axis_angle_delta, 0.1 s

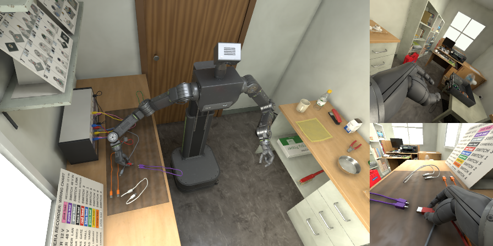R 221 -599 22, 25 57 -78, 92 -39 1, 2, tips 13 30 104, 14 50 105, 6 37 53, -8 34 48, -18 35 43. L 501 180 202, 56 -74 -37, -76 -64 11, 13, tips 13 -21 104, 13 -57 105, 5 -36 63, -8 -34 55, -18 -33 50. Base. Camera 970 -521 1282, -61 23 -76, 26 96 8

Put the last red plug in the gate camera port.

right position: 0.0 0.1 1.9; rotation: 0.03 -0.04 -1.00 9.5; gripper: 0.0; thumb: 0.3 2.4 -1.1; index: 0.3 -2.2 -1.1; middle: 0.0 0.0 0.0; ring: -0.1 0.1 -0.1; little: 0.0 0.0 0.0
left position: 0.0 0.0 0.0; rotation: -1.00 0.07 -0.01 0.1; gripper: 1.3; index: 0.0 0.0 0.0; middle: 0.0 -0.1 -0.1; ring: 0.0 0.0 0.0; little: 0.0 0.0 -0.1
base: 0.0 0.0 0.0
